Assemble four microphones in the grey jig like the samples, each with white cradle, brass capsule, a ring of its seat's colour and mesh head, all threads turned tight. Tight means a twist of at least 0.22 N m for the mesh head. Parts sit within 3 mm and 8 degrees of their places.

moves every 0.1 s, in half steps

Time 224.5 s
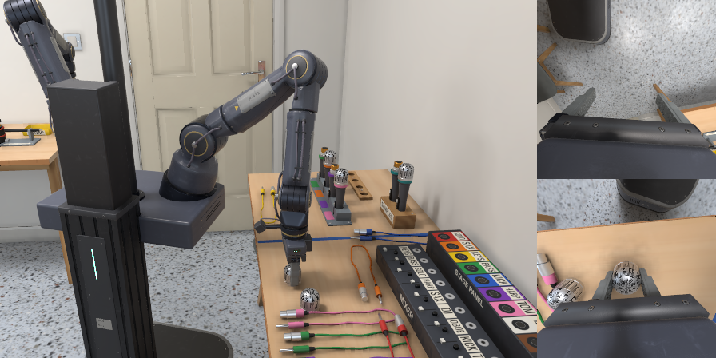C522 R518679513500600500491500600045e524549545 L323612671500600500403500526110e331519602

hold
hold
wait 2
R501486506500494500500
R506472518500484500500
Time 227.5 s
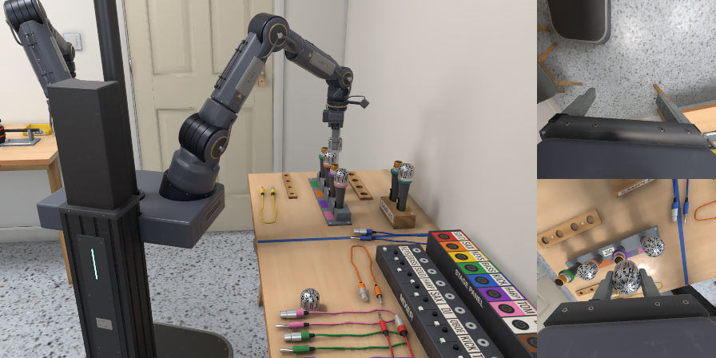C522 R558627627499600499486499401044e502529586 L323613671500600500403500526110e331519602

R512556534502454499500
R505542512502470499500
R500522498500486500500
R499508498500496500500
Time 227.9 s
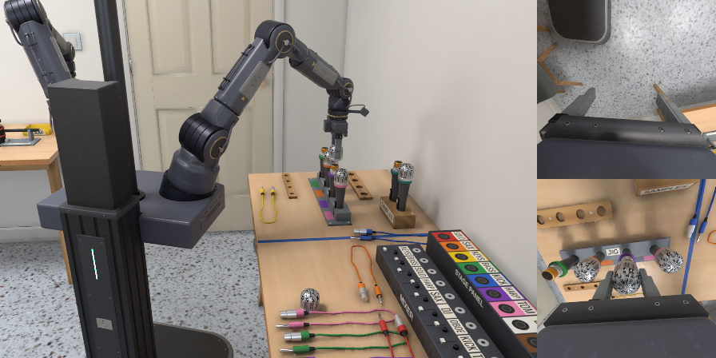C522 R560635630500600500505500400044e506534591 L323612671500600500403500526110e331519602

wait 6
R499498498
hold
R499496498
hold
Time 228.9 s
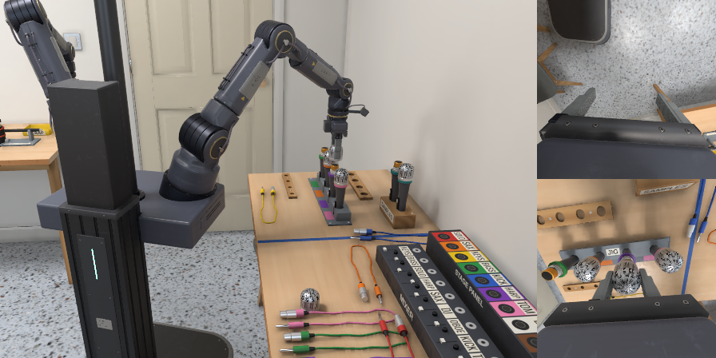C522 R560635630500600500505500400044e506534591 L323612671500600500403500526110e331519602

R499498498
hold
R499500498500498500500
R499510498500488500500
R499520498500476500500
R499532498500466500500
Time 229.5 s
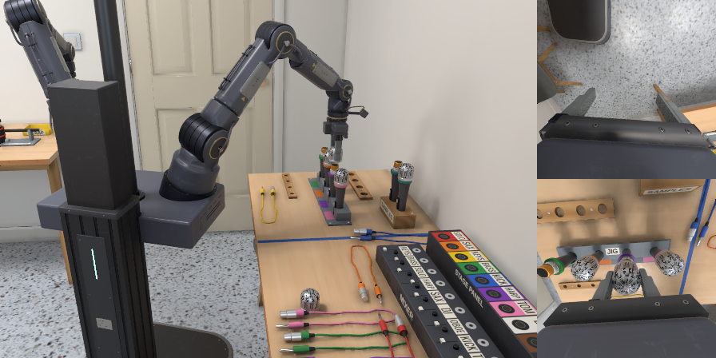C522 R559637630500600500513500401044e507535591 L323613671500600500403500526110e331519602

R499538498500458500500
R499538498500460500500
R500532498502468499500
R499524498502482499500e515512496
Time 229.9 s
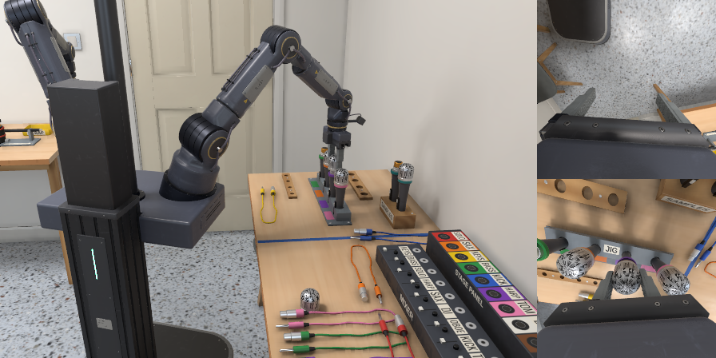C522 R560645630500600500539500408044e511538592 L323612671500600500403500526110e331519602

R498518500e514510495
Re509506498
R498502500500500500500
hold
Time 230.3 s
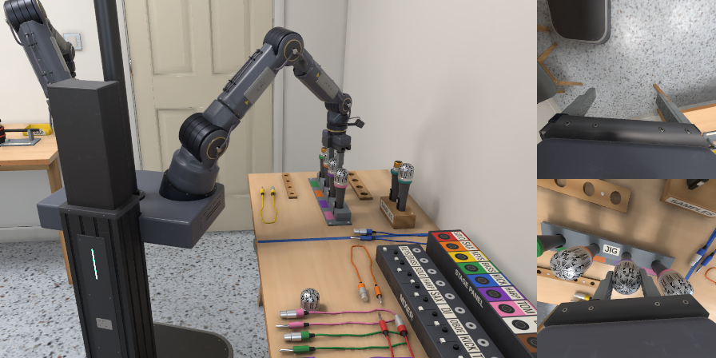C522 R559647630500600500542500409044e512539591 L323612671500600500403500526110e331519602

hold
R500502498502536500500
R500502498502574500500
R498502500500602500500
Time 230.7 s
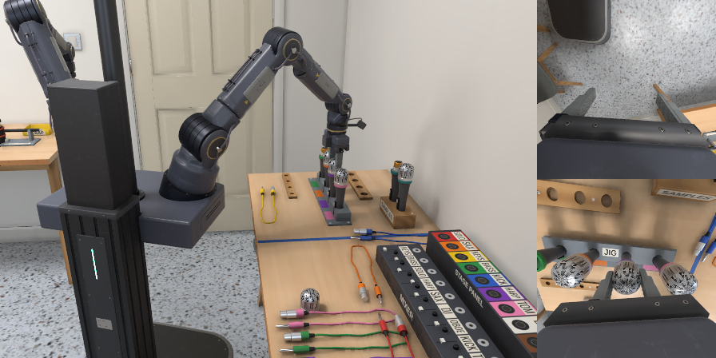C522 R559647630500600500519500402044e511539592 L323613671500600500403500526110e331519602

R498502500500612500500
R500502498500616500500
R500502498502616500500
R499502498500618500500e479502534
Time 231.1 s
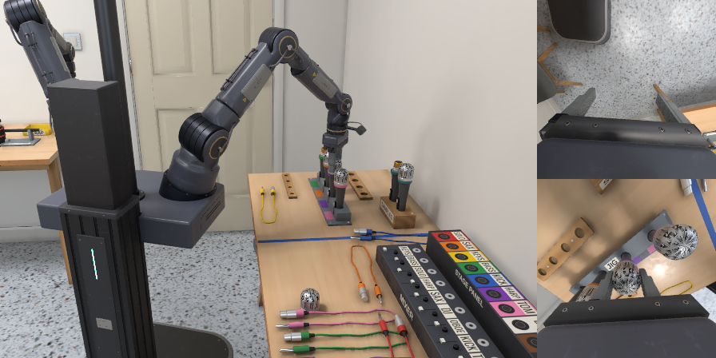C522 R559647630500600500442500418044e509539597 L323613671500600500403500526110e331519602

R499502498500618500500
R499502498500618500500
R500502498500620500500
R500502498500618500500
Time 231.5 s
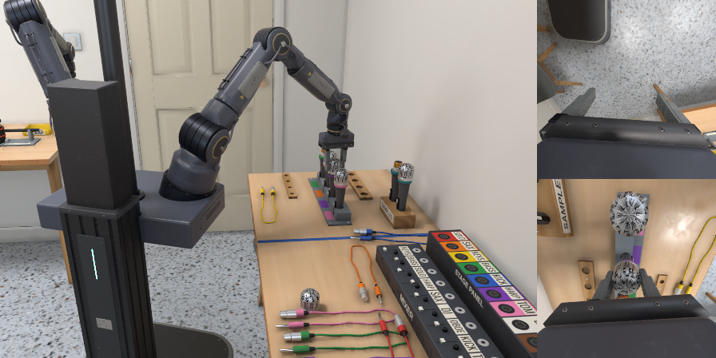C522 R559647630500600501401500487044e505539603 L323613671500600500403500526110e331519602

R499502498500620500500e478510540
R499502498500618500500
R499502498498616500500
R499502498500618502500
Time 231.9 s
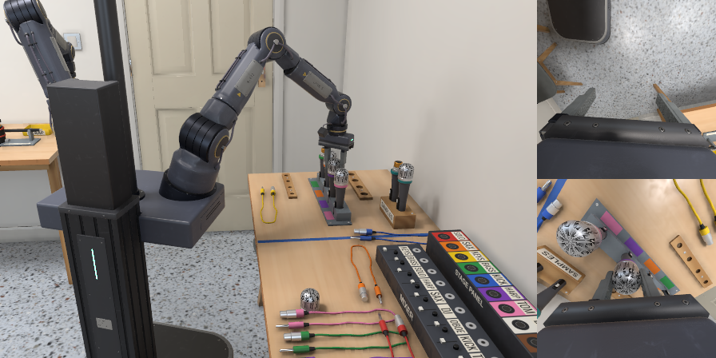C522 R559647630500600501424500565044e500541610 L323613671500600500403500526110e331518602

R499502498500618502500
R499502498500618502500e478522540
R499502498500620500500
R496502499500618500500
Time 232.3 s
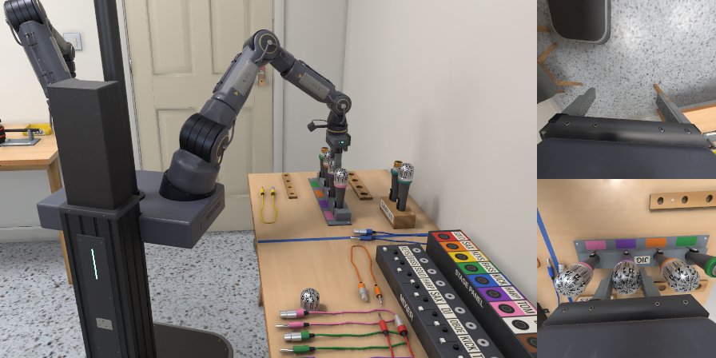C522 R560647630500600501498499600044e496544617 L323613671500600500403500526110e331519602

R496502499500618502500
R498502500500618502500
R498502500500618502500e480532538
R496502499500620502500
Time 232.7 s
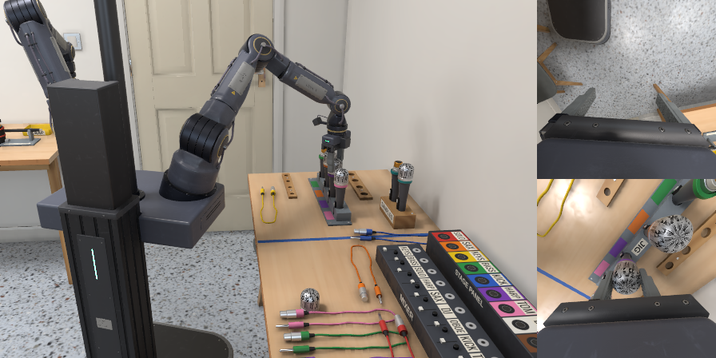C522 R560647630501600500573499569044e492549623 L323612671500600500403500526110e331519602

R496502499500618502500
R496502499500618502500
R498502500500616502500e487534530
R498502500501616502500
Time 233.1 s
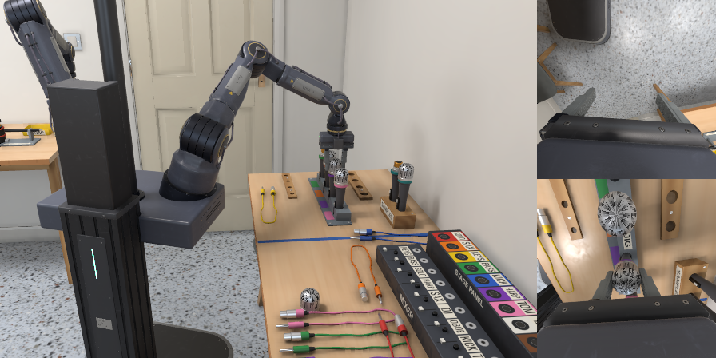C522 R560647630501600500600499493044e489555629 L323612671500600500403500526110e331519602

R498502500502618500500
R496502501500618500500e486534525
R498502501500616500500
R498502501502610500500
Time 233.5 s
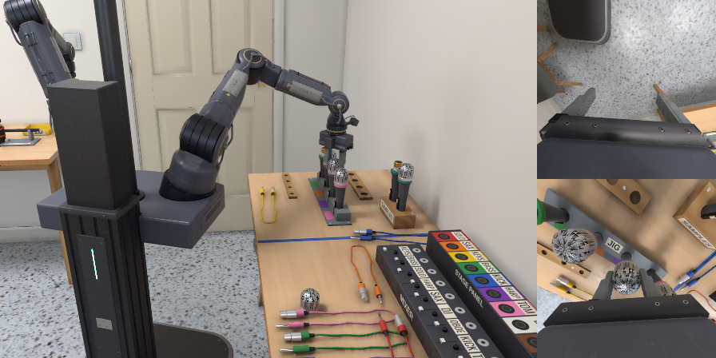C522 R559647630501600500562499421044e486561634 L323613671500600500403500526110e331519602

R498502500502592500500e494528517
R500502500502558500500
hold
hold
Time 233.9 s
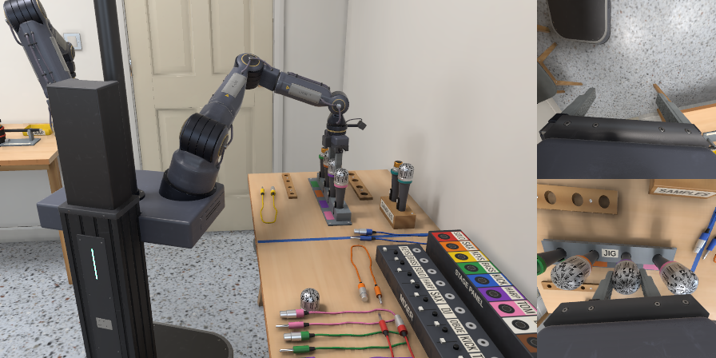C522 R559647630500600500523500403044e485564636 L323613671500600500403500526110e331518602

hold
R500502500502502500511
hold
hold
hold
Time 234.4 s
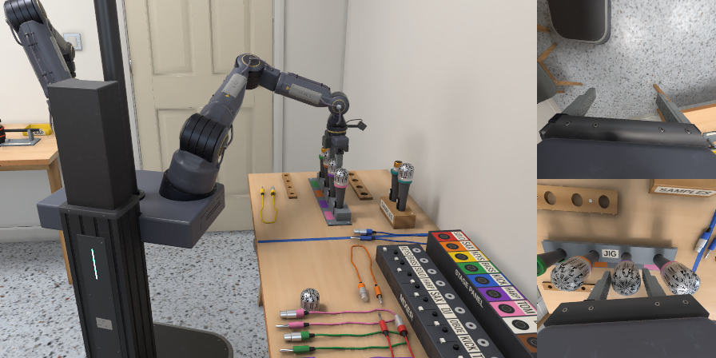C522 R559648630500600500522500403055e485564636 L323613671500600500403500526110e331519602

R499498498500484500500
R498498500500454500500
R500498500500422500500
R500498498500400500500e508478485
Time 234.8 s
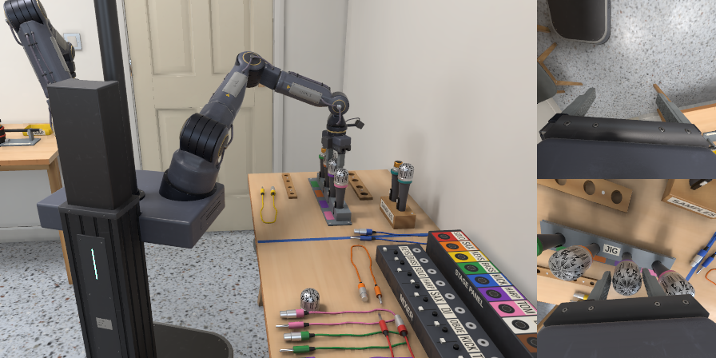C522 R559648630500600500551500414055e486562635 L323612671500600500403500526110e331518602

R500498498500390500500
R499498498500384500500
R499498498500386500500e511472480
R499498498500384500500
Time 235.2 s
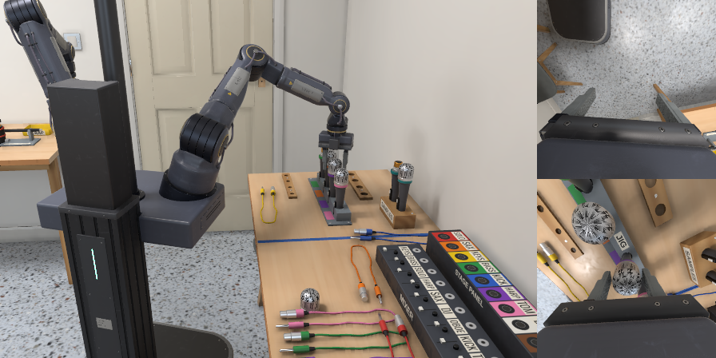C522 R559648630500600500597500478055e488556630 L323612671500600500403500526110e331518602

R500500500500386500500
R500500500502384500500e514476475
R500498498500384500500
R499498498500384500500
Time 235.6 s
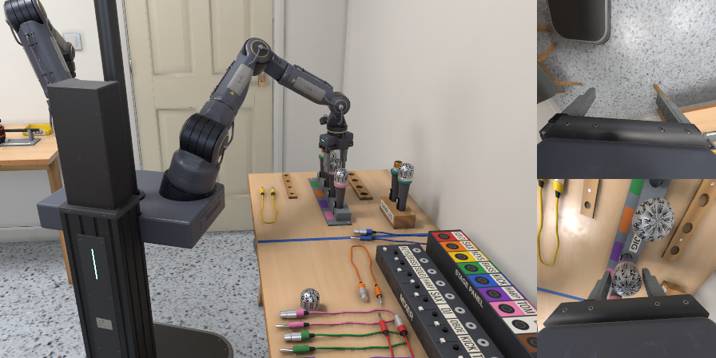C522 R559648630500600500582500557055e491551625 L323613671500600500403500526110e331519602

R499498498500386500500
R499498498500386500500
R500498498500386500500e517482473
R500498500500384500500
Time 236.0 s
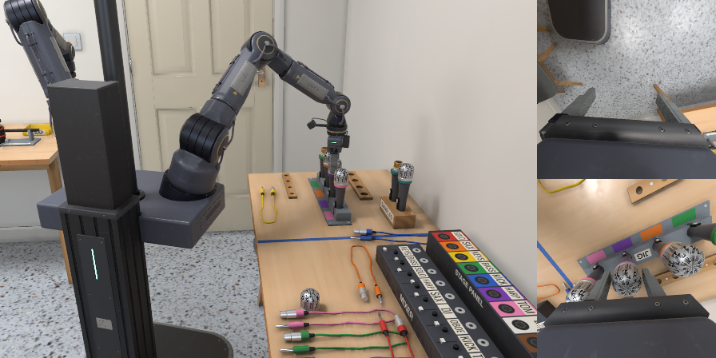C522 R559648630500600500514500599055e495545618 L323612671500600500403500526110e331519602

R500500498500384500500
R499500498500382500500
R499498498500384500500
R499498498500384500500e517490471
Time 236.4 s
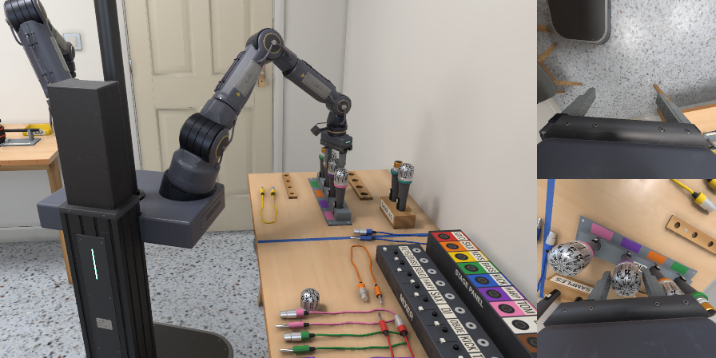C522 R559648630500600500436500577055e500542611 L323612671500600500403500526110e331518602

R500498498500384500500
R498500500500384500500
R500498500500386500500
R499498498500384500500
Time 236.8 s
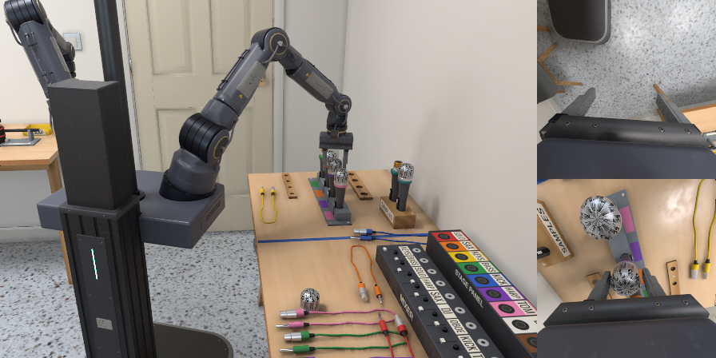C522 R559648630500600500400500504055e504540605 L323612671500600500403500526110e331519602

R500498498500384500500e517494473
R499498498500384500500
R498498500500386500500
R499498498500382500500
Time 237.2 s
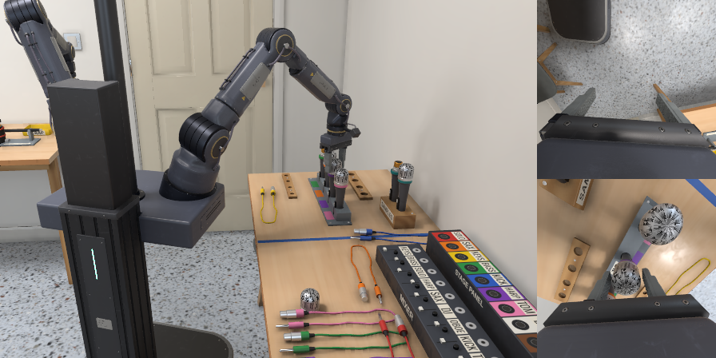C522 R559648630500600500431500428055e508539599 L323613671500600500403500526110e331518602

R499500498502384500500
R500500498502384500500e516502477
R500498498500392500500
R498498500500410500500
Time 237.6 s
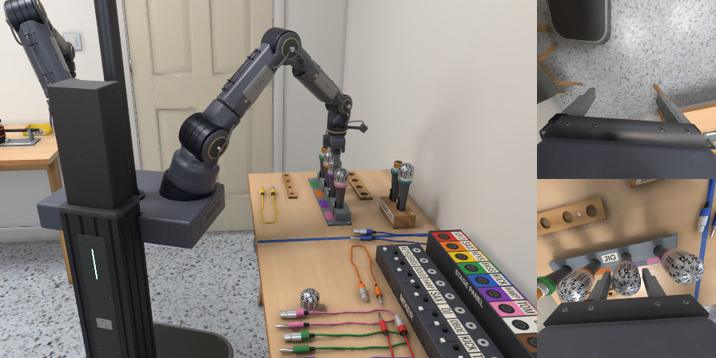C522 R559648630500600500504500400055e511539594 L323612671500600500403500526110e331518602

R499498498500434500500
R499498498500470500500
hold
hold
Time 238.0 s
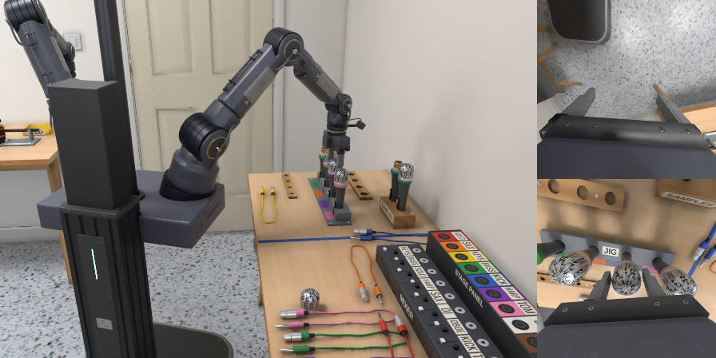C522 R559648630500600500534500406055e512539592 L323612671500600500403500526110e331518602

R500500500502500500478
hold
hold
R499498498
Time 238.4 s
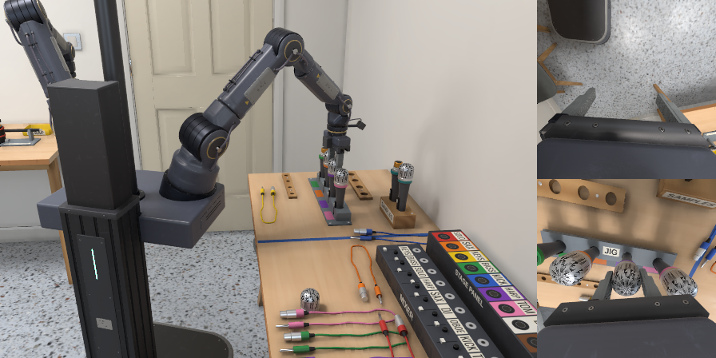C522 R559648630500600500534501406046e512540591 L323612671500600500403500526110e331518602

hold
hold
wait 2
R499498498498536500500
R499498498498574500500
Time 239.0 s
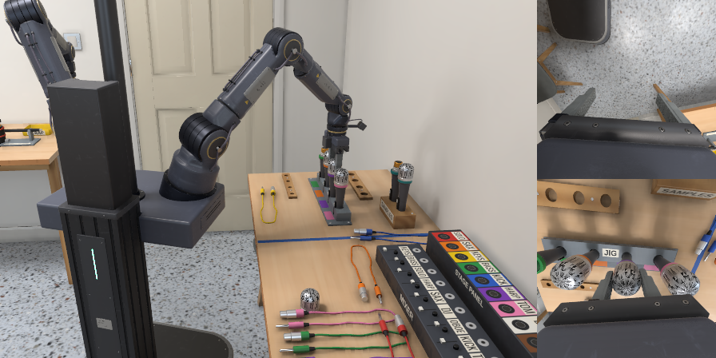C522 R559648630500600500518500402045e512539592 L323612671500600500403500526110e331518602

R499498498500600500500
R499498498500610500500
R499498498498616500500e479500534
R498498500498614500500
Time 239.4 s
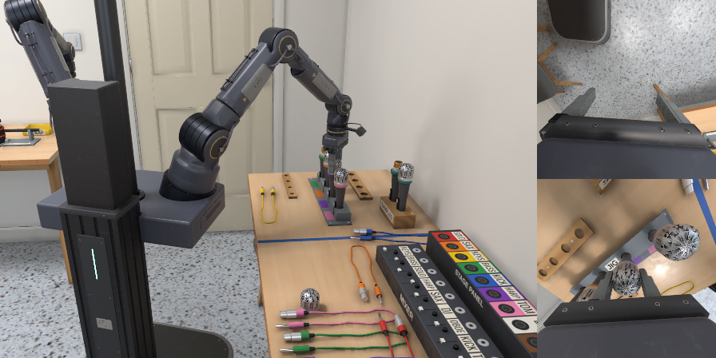C522 R559648630500600501442501419045e509539597 L323612671500600500403500526110e331518602

R499498498498614501500
R499498498500614502500
R499498498500616502500e479506534
R499498498498618500500
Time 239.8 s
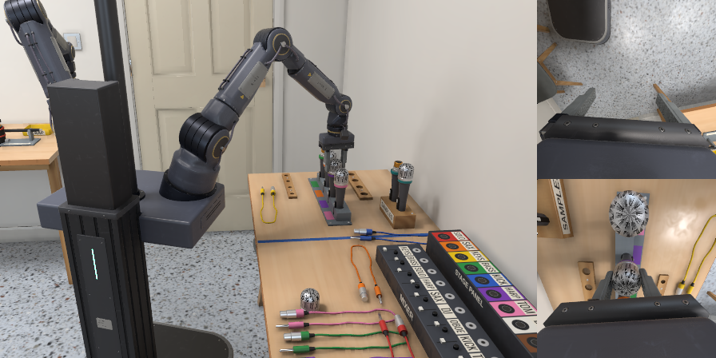C522 R560648630500600501401500488045e505540603 L323612671500600500403500526110e331518602

R498498500498614501500
R499498498500616502500
R499498498500616500500
R496498499500616500500e478514538
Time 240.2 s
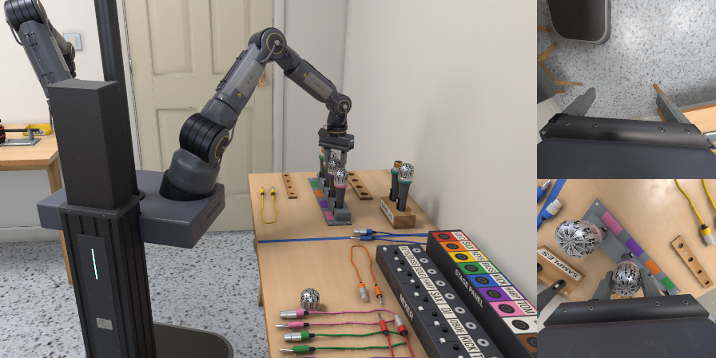C522 R560648630501600500424500565045e501541609 L323612671500600500403500526110e331519602

R496498499500616500500
R498498500500616502500
R499498498501618502500
R499500498502614500500e481522535
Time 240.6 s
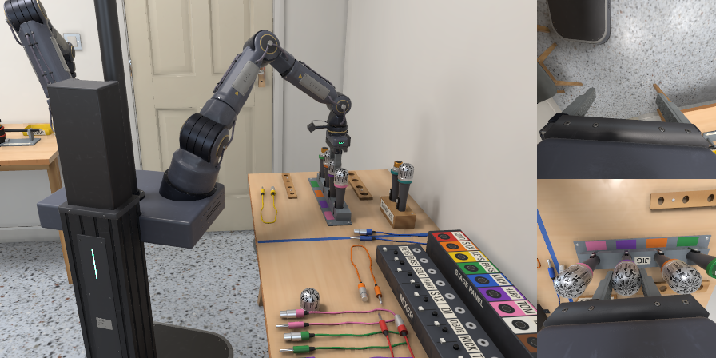C522 R560648630500600500498500600045e497544616 L323612671500600500403500526110e331518602

R498500500500614500500
R498500500500616500500
R498500500500614500500
R499500498500616500500
